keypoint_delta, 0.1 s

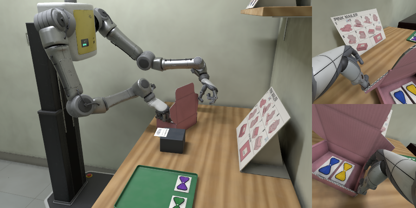R 46 561 1244, 16 96 21, 78 1 -63, 20, tips 15 23 119, 18 72 120, 7 47 77, -10 44 69. L 288 498 1358, -29 89 -35, -77 0 63, 24, tips 15 -23 122, 17 -80 123, 7 -47 81, -11 -43 71. Base. Camera 1430, 0 35 94, 100 1 0

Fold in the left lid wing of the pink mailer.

R501516499497501501504500495t500499503i498507503m500500500r500500500 L489507519478483483485484478t500503500i499500500m500500500r500500500 B500500500
